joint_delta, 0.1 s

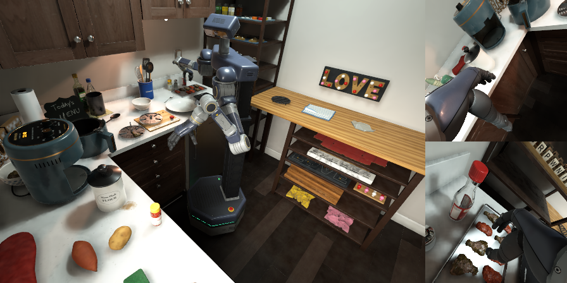R joints 97 74 -72 43 28 -89 90, 117 -811 98, -2 -1 -100, -84 -55 2, 43, tips 15 18 125, 24 76 126, 6 76 125, -10 40 66, -22 39 60. L joints 97 47 -46 121 65 -105 -6, 332 412 211, 0 0 -100, -100 0 0, 96, tips 15 12 123, 21 -106 124, 4 -106 125, -13 -107 122, -28 -104 102. Torso joints 679. Base. Camera 439 1274 818, -23 -79 -56, -97 25 5

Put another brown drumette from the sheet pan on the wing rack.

R501496472497514518515501t500500500i500500500m500499500r500500500l500500500 B500500500
